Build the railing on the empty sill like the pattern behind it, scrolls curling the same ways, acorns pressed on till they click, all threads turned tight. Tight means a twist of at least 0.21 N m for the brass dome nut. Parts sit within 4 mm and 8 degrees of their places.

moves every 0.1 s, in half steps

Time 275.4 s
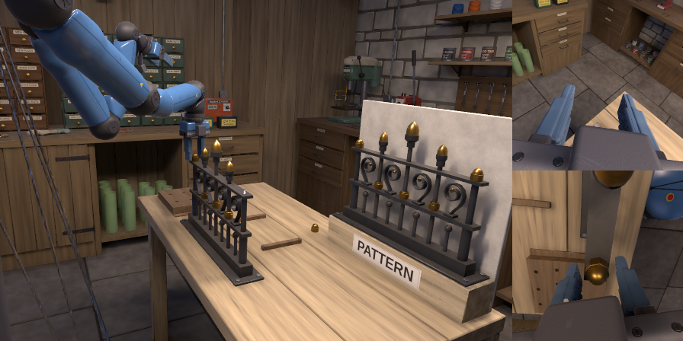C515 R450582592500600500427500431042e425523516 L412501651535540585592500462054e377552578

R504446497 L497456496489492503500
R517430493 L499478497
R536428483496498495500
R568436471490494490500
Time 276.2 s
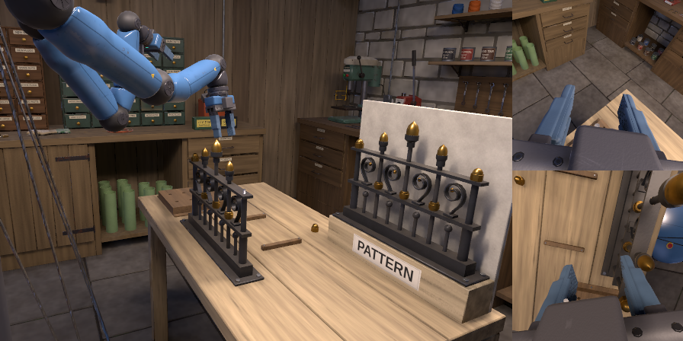C515 R477559580517597485435500424054e435516516 L412495651531545584594500465054e383546584

R605474427476482473500 L498498499
R597474416474482468500
R590472405473480465500
R576470398474478463500
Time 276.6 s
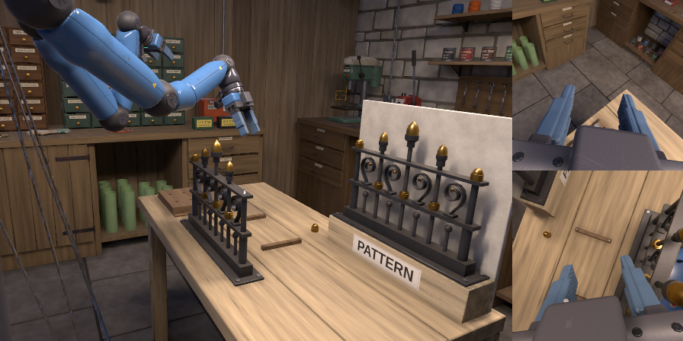C515 R501552560545585472448499415054e438523510 L412495651531545584594500465054e383546585

R561466390476478460500
R546466384479478459500
R535464380479480459500
R526464380481480460500
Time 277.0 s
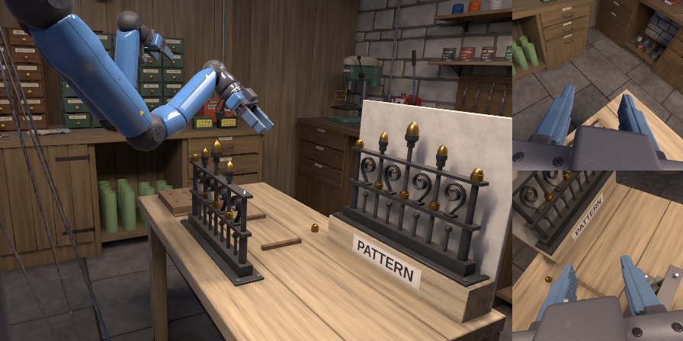C515 R511544535572563470462500408054e433542494 L412495651531545584594500465054e383546585

R519462381482478461500
R514462381486480463500
R511464383491482466500
R509466382494484474500
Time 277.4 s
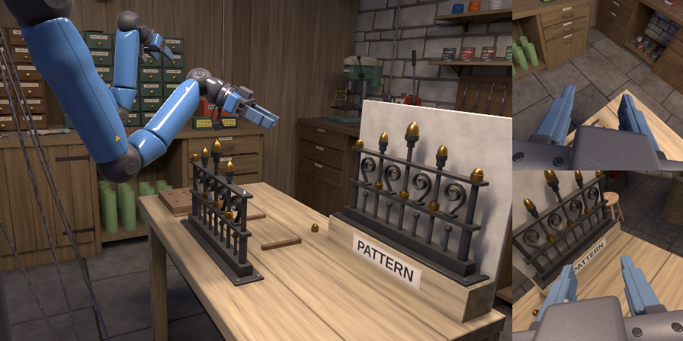C515 R515537509589540478476500403054e424557472 L412495651531545584594500465054e383546585

R506466383495488484500
R506468383497494489500
R506470383498496492500
R509470382498494495500
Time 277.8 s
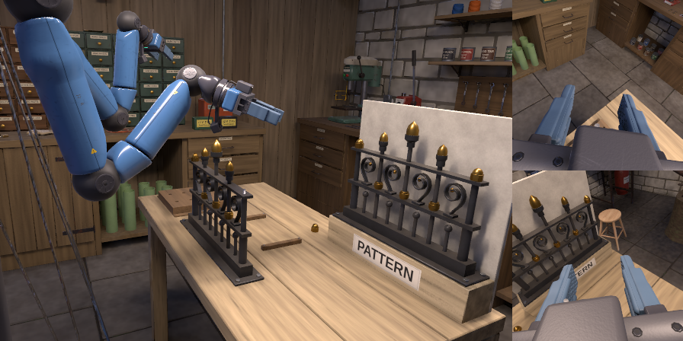C515 R517530483593533483482500402054e417562456 L412495651531545584594500465054e383546585

R511468383500494496500
R511468383500496496500
R513468382500496496500
R519468385499496497500
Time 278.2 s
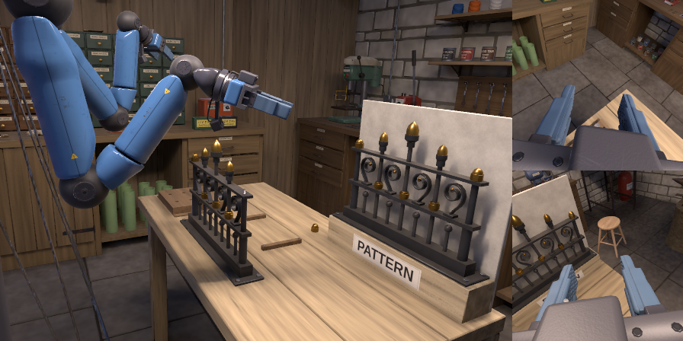C515 R520523457594531487486500401054e414564448 L412495651531545584594500465054e383546585

R523466385499498497500
R527466387499498497500
R528468393499498497500
R526472414
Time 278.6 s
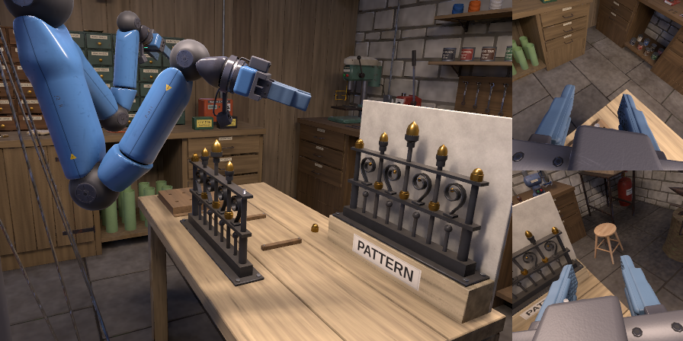C515 R527516434595529489488500401054e421563443 L412495651531545584594500465054e383546585

R521480441
R510490469
R502496492
hold
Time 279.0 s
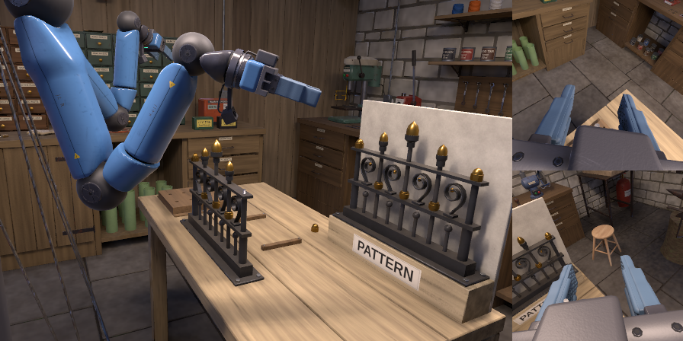C515 R529514428595529489488500401054e426561440 L412495651531545584594500465054e383546585

hold
hold
hold
B501501497
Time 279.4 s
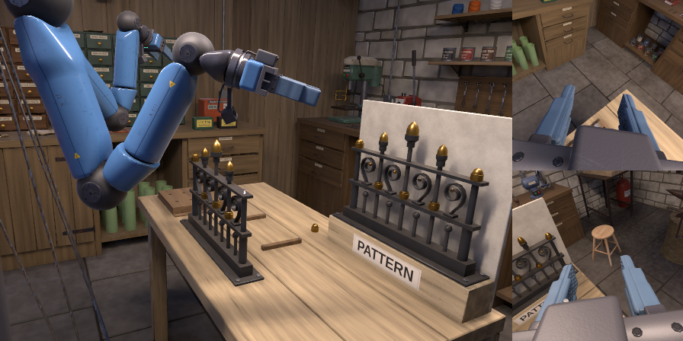C515 R529514428595529489488500401054e426561440 L412495651531545584594500465054e383546585

B504504490
B509508479
R501500503 B514512467
B519515456
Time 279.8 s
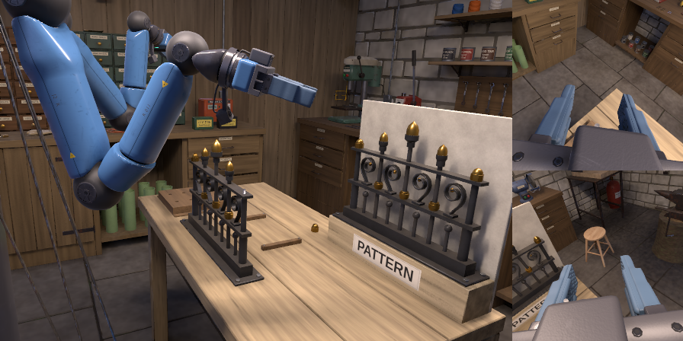C515 R526513420594529481480500402054e425561440 L427495651538545581591500458054e390546587

B523518447
B526520439
B528522433
B531524428
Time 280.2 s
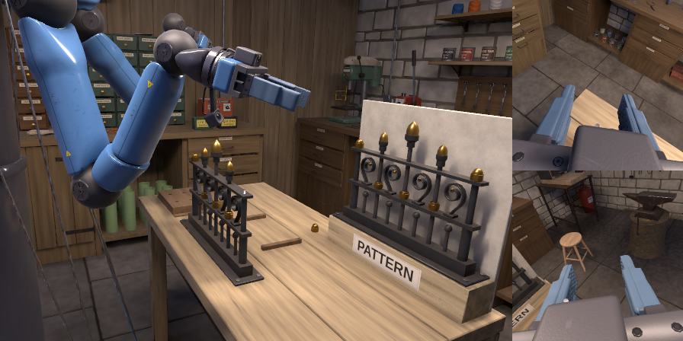C515 R518514403589529464462500408054e423561442 L465495649553545572581500441054e415546593

B532525425
B533525423
B533525423
B532525425
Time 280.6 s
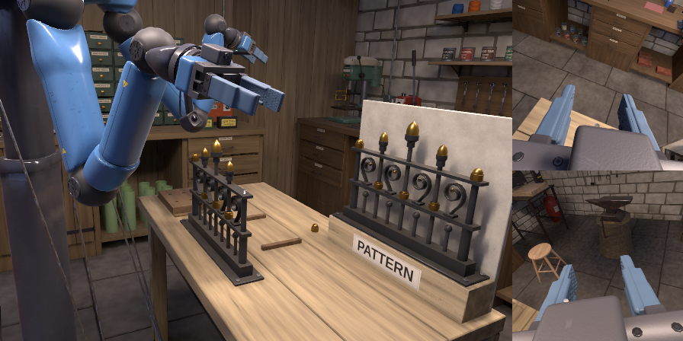C515 R504513385578529444441500419054e421561444 L510495636568545558565500424054e448546593

B530524429
B528522434
B526520440
B522517448
